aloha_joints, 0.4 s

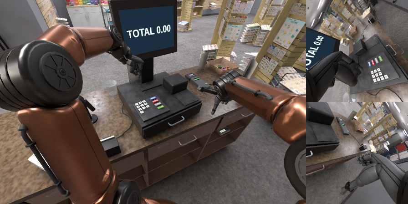R joints -35 48 0 75 -52 47 62, 568 109 320, 0 0 -100, 100 0 0, 81, tips 13 -10 103, 18 89 104, 3 90 105, -11 90 102. L joints 29 0 -5 91 9 48 -45, 410 460 417, 0 0 -100, -100 0 0, 0, tips 18 -38 68, 15 -41 105, 6 -37 63, -9 -34 56. Torso joints 382. Camera 43 54 749, 56 48 -68, 65 -76 0
[0.514, 0.003, -0.095, 1.594, 0.161, 0.838, -0.791, 0.00, 0.018, -0.038, 0.068, 0.015, -0.041, 0.105, 0.006, -0.037, 0.063, -0.009, -0.034, 0.056, -0.618, 0.830, 0.008, 1.303, -0.902, 0.829, 1.078, 1.00, 0.013, -0.010, 0.103, 0.018, 0.089, 0.104, 0.003, 0.090, 0.105, -0.011, 0.090, 0.102, 0.382]

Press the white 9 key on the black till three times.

[0.557, 0.205, -0.112, 1.484, 0.255, 0.759, -0.897, 0.00, 0.018, -0.038, 0.068, 0.015, -0.041, 0.105, 0.006, -0.037, 0.062, -0.009, -0.034, 0.055, -0.618, 0.828, 0.008, 1.306, -0.902, 0.829, 1.079, 1.00, 0.013, -0.010, 0.103, 0.018, 0.089, 0.104, 0.003, 0.090, 0.105, -0.011, 0.090, 0.102, 0.382]
